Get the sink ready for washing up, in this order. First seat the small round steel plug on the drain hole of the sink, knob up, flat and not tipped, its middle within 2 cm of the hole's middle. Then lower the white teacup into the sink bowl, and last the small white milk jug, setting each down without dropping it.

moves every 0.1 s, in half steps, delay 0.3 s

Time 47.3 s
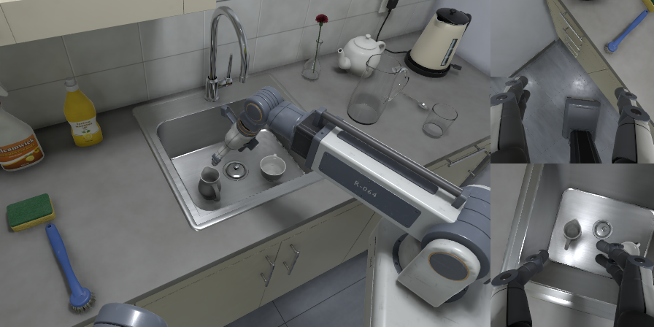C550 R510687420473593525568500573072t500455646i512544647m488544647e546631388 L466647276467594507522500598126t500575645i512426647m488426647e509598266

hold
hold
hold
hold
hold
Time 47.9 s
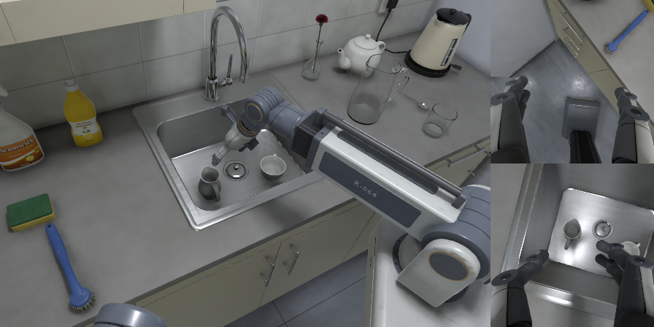C550 R510687420473593525568500573072t500455646i512544647m488544647e546631388 L466647276467594507522500598126t500575645i512426647m488426647e509598266

done
